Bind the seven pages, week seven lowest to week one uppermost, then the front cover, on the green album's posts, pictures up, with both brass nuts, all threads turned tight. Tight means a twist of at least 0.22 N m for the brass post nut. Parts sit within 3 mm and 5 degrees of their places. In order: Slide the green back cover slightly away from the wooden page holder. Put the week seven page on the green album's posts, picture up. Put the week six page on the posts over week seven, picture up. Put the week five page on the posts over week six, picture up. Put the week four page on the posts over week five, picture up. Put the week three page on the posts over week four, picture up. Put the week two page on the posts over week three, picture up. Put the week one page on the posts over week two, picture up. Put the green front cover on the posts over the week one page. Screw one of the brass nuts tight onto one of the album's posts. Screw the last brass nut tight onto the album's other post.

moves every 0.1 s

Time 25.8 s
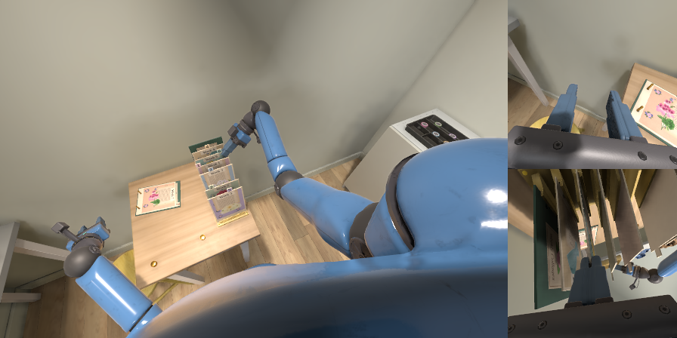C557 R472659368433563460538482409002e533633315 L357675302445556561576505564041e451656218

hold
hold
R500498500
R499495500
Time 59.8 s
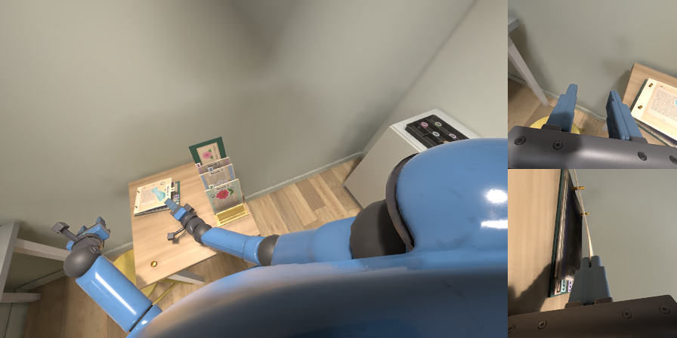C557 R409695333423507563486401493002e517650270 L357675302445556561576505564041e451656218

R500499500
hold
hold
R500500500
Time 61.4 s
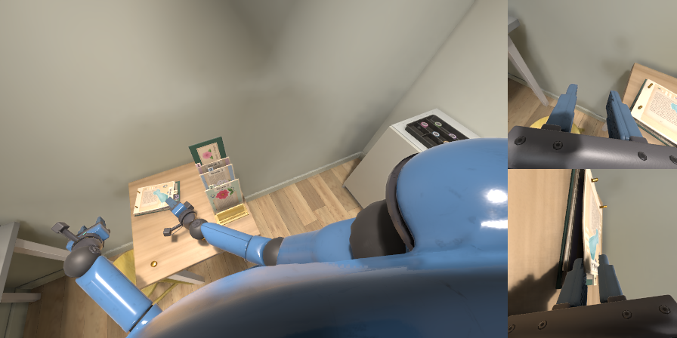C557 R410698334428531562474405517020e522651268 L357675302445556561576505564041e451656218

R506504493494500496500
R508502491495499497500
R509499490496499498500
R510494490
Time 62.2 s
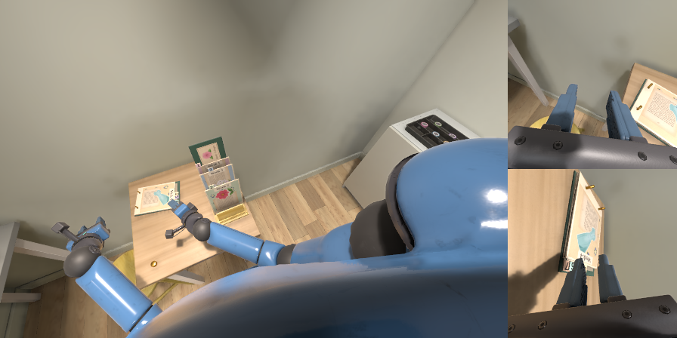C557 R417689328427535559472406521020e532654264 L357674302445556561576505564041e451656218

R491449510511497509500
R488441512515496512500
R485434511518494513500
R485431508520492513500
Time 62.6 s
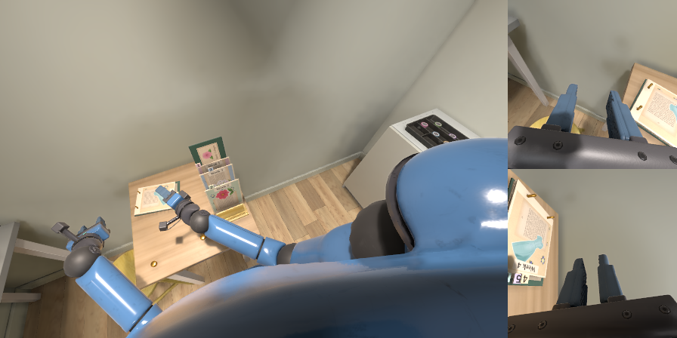C557 R412664333420510559487401499020e531654265 L357675302445556561576505564041e451656218

R487429505522490512500
R492439502521490510500
R497455502516493507500
R500465501513494504500
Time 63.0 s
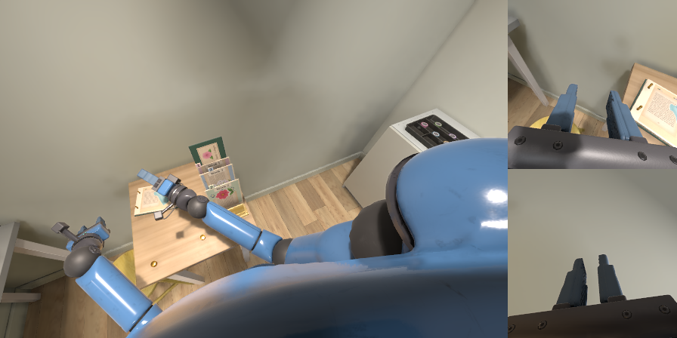C557 R408638335413482546503405468020e528653268 L357675302445556561576505564041e451656218

R502469501512494503500
R504467502513493502500
R510458503520491502500
R518453506526489501500
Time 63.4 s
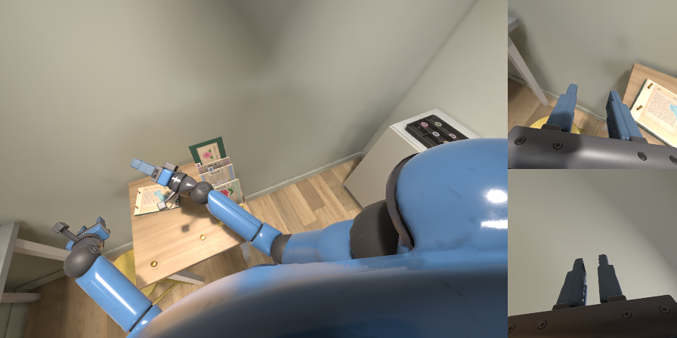C557 R410622335410470530511416447020e528652272 L357675302445556561576505564041e451656218

R527458508528489498500
R535468509528490495500
R540479509527491492500
R543489509527491489500
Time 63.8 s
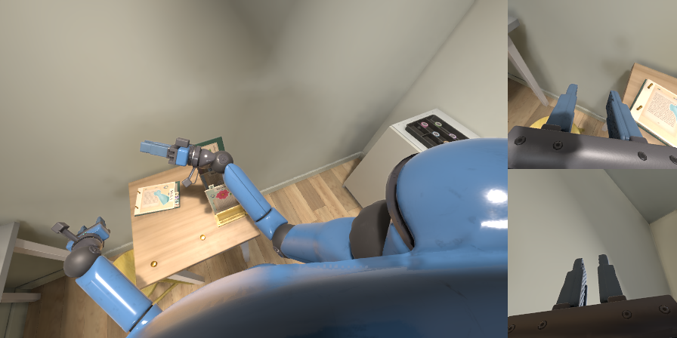C557 R425608339404471503515443419020e530651280 L357675302445556561576505564041e451656218

R546499510526492485500
R549509512524494482500
R549521514521495480500
R546531515519495478500
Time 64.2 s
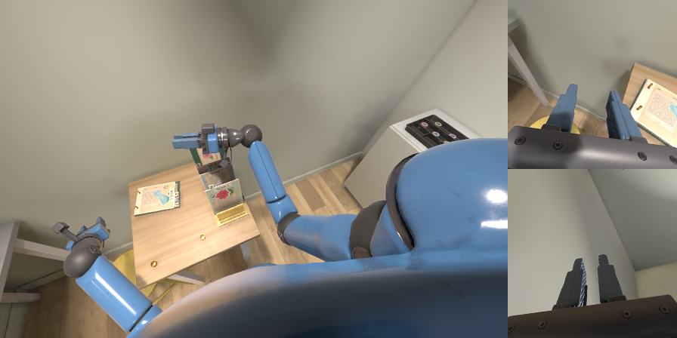C557 R443610343401496488512469406020e534650288 L357675302445556561576505564041e451656218

R543541517517495477500
R540548517514493476500
R536553516512491477500
R533555513510489478500
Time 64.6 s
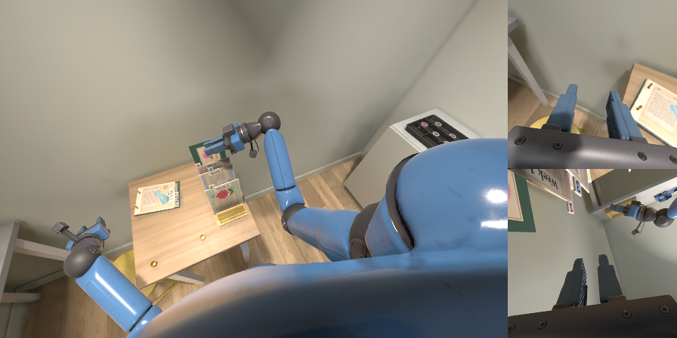C557 R464632351409538482515489402020e538648294 L357674302445556561576505564041e451656218

R529553508506488481500
R525547504503488484500
R521538501502489488500
R516530498500491492500
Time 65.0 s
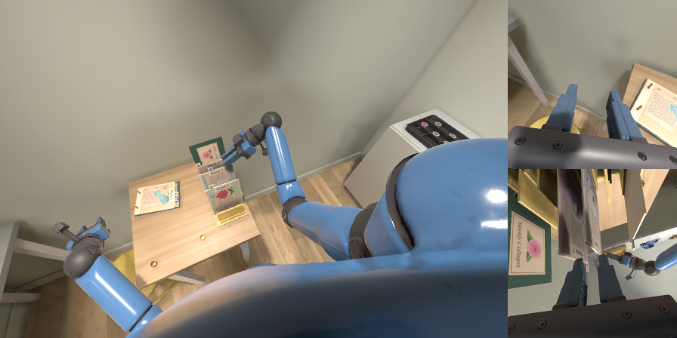C557 R476653354425560470530489405020e538646298 L357675302445556561576505564041e451656218

R509522497499495495500
R504515497499497497500
R502509497
R500504499500499499500
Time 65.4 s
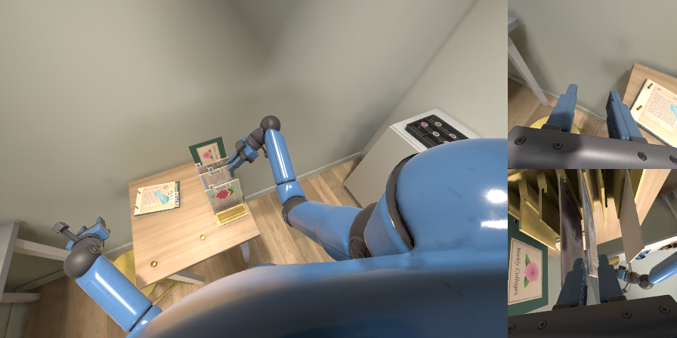C557 R479661352430563465534486407020e538646298 L357675302445556561576505564041e451656218

hold
R500500500
hold
hold
R500500500500500500480
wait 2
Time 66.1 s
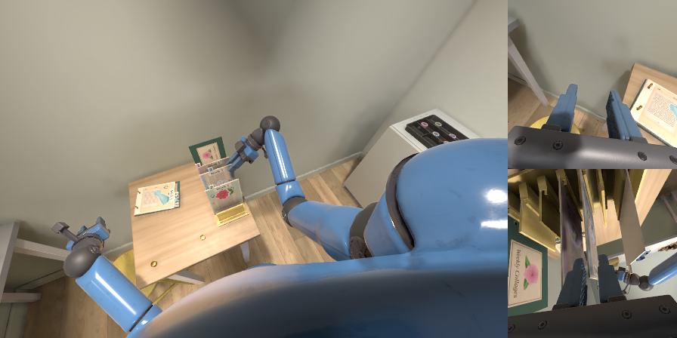C557 R479662352431563465535486407020e538646298 L357675302445556561576505564041e451656218

hold
hold
hold
R500499499
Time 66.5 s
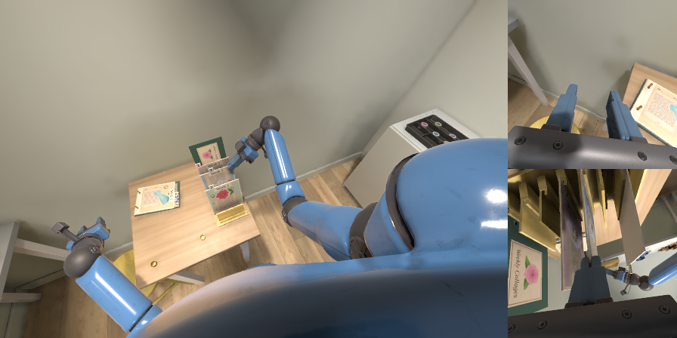C557 R479661352431563465535486407002e538645298 L357675302445556561576505564041e451656218

R499497500500501500500
R498494500
R494489499500501502500
R488484497500502504500
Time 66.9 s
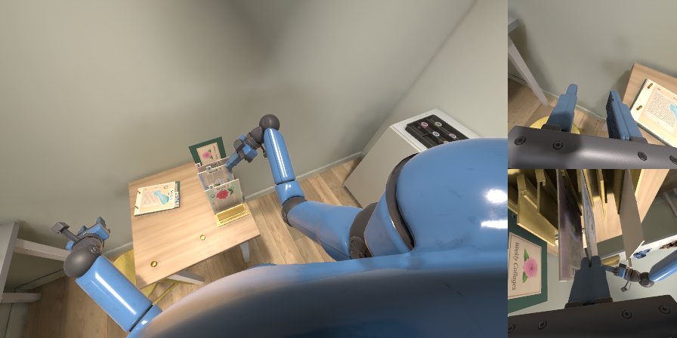C557 R477658352429562466534487407002e538645298 L357675302445556561576505564041e451656218

R480480494498502506500
R471475490496501509500
R462470485493501512500
R456466481490501514500
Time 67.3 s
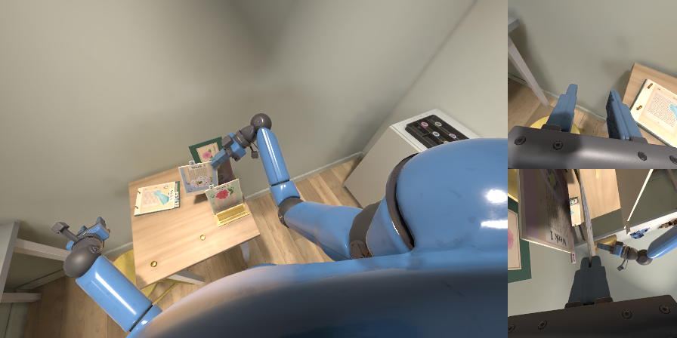C557 R462646347420548463534484407001e535645298 L357675302445556561576505564041e451656218

R453464476487500516500
R452462473483499516500
R454461473481499515500
R456464475481500513500
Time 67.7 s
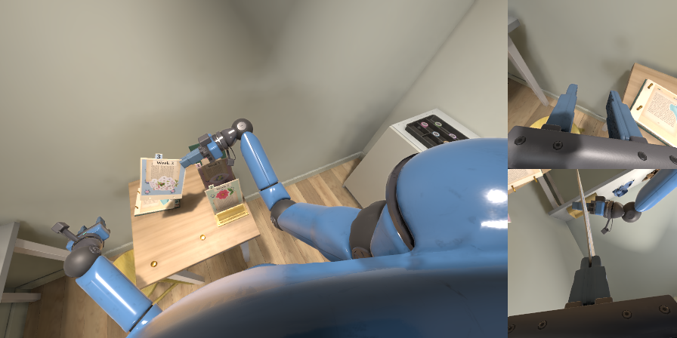C557 R441629336413517454540470413001e529645296 L357675302445556561576505564041e451656218

R456473480482503508500
R453484486484507502500
R449497493487512498500
R445508500491516494500
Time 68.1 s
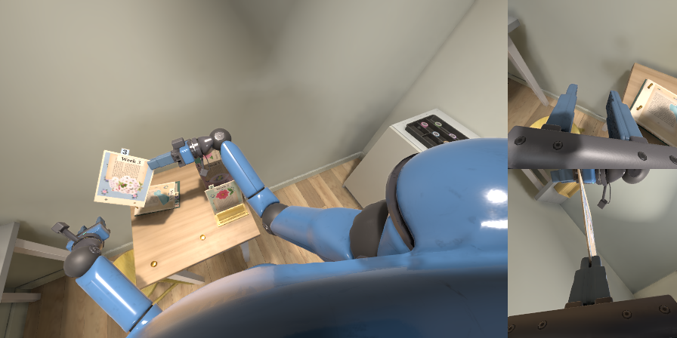C557 R422624331408505461533454417001e522644293 L357675302445556561576505564041e451656218

R443516506496521492500
R444519509501525491500
R447516508504526494500
R453509505505525498500
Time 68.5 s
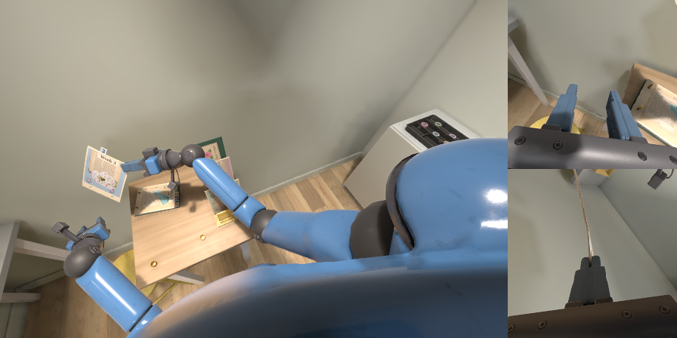C557 R395631335401515498495451413002e514643288 L357675302445556561576505564041e451656217

R462506500504522502500
R472506495501519506500
R482512493495516508500
R491520493490513509500
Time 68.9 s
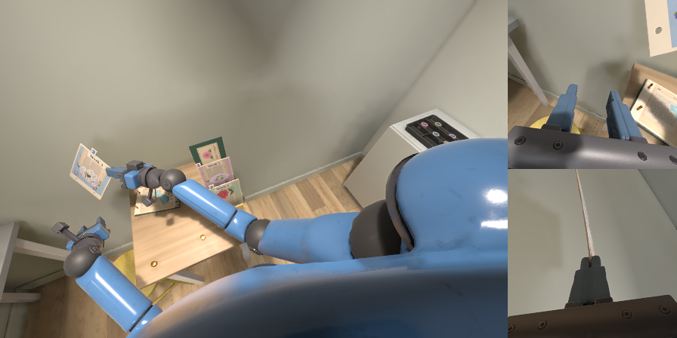C557 R384635333403506524477447419002e509644280 L357675302445556561576505564041e451656218

R500531496484511509500
R508540499479510509500
R514546501477511510500
R518549502477511510500
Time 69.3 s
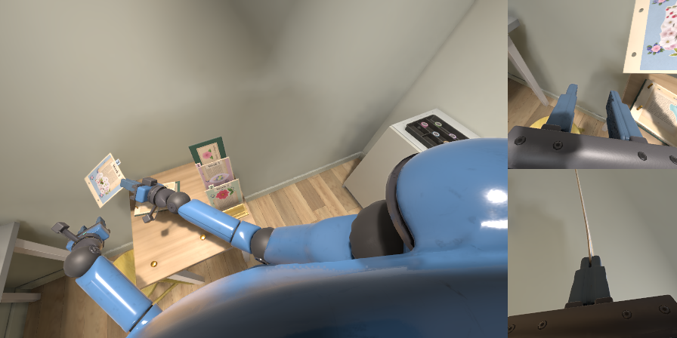C557 R387650332407501537475424440001e513647275 L357675302445556561576505564041e451656218

R522550502478512509500
R526551503479512509500
R529550503481513508500
R529546503483512507500
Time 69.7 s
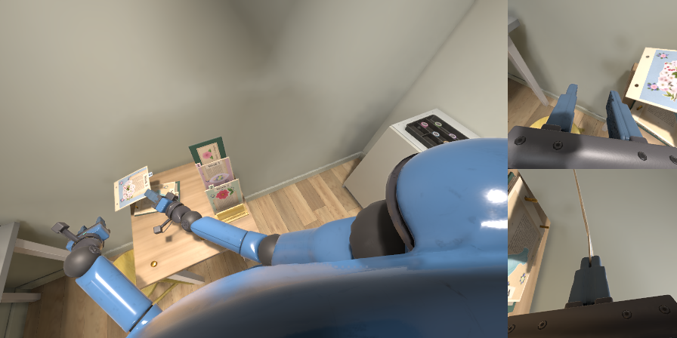C557 R399675333417503555480405476001e518650271 L357675302445556561576505564041e451656218

R527541502487510506500
R522532502491508505500
R515523501494506503500
R508514500496503502500
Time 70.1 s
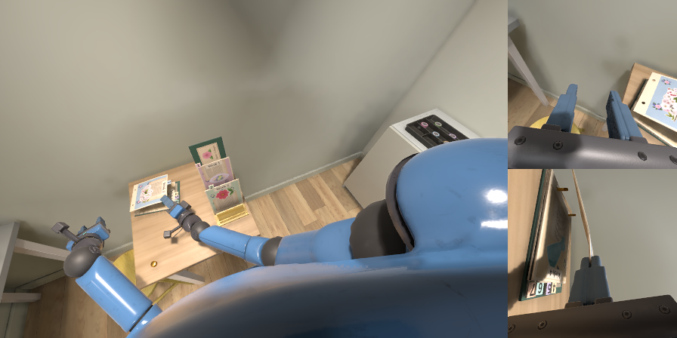C557 R408688333423505563486402490001e520651269 L357675302445556561576505564041e451656218

R503508500
R501503500
hold
R500500500
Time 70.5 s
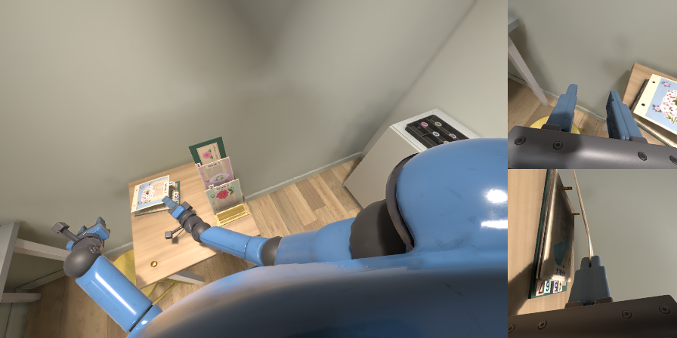C557 R408690333423505563486401491001e520651269 L357675302445556561576505564041e451656218

hold
hold
R500501500
R501502500
R501503500500501499500
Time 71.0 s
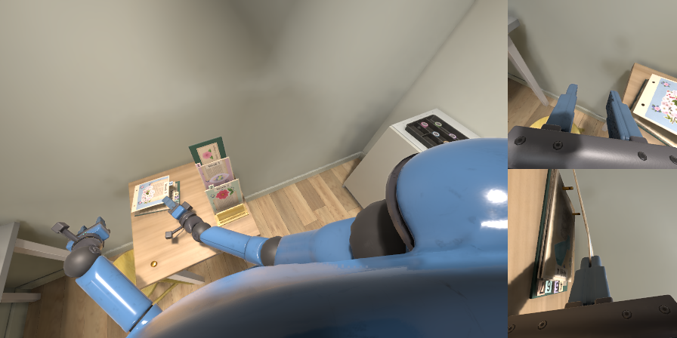C557 R408690333423505563486401491001e520651269 L357675302445556561576505564041e451656218

R501504500
R500504499500500500500
R500503499
R500502500
